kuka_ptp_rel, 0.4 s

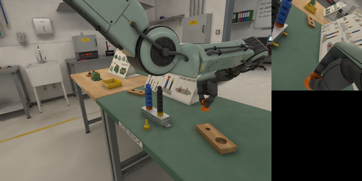R joints 19 38 53 41 -89 -88, 698 -60 915, 2 7 -100, 35 93 7, 0, tips 19 42 149, 22 64 150, 8 52 78, -13 50 70. Torso joints 753. Camera 92 -330 1200, 60 73 -33, 75 -65 -8

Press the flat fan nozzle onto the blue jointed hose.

PTP_REL {A1 0.02, A2 -2.24, A3 6.38, A4 -0.25, A5 -0.45, A6 5.69}
GRIP(0.1)
SET_middle({middle_x 0.0, middle_y 1.1, middle_z -1.6})
SET_ring({ring_x 0.0, ring_y 0.8, ring_z -1.9})
